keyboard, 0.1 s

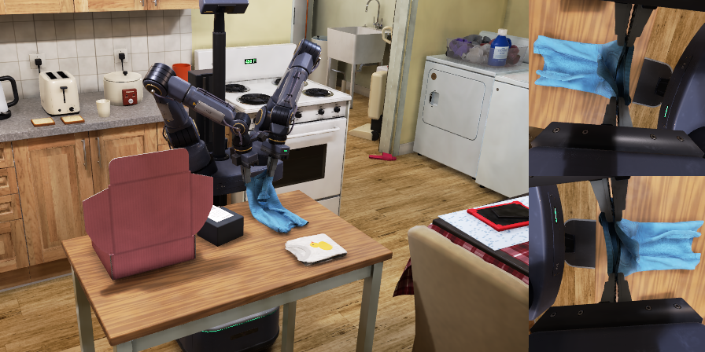R -39 813 1921, 11 98 13, 63 3 -78, 4. L 49 813 1986, -15 98 -9, -63 -3 78, 2. Base. Camera 943, 1 38 92, 100 -3 0

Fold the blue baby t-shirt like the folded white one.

R> d5 r1 s7 i1 x3 L> d5 r2 s7 i1 x2
